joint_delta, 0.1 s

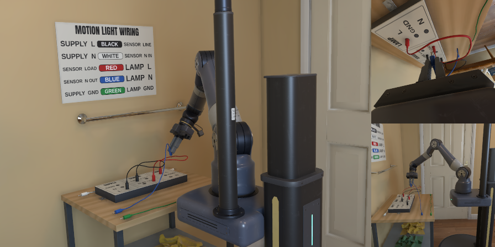R joints 29 51 70 35 79 -127, 544 -128 157, 7 61 -79, -100 10 -1, 13. Torso joints 486. Base. Camera -751 886 516, 75 -64 -15, -65 -76 -4

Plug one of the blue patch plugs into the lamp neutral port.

R516562483554513455488
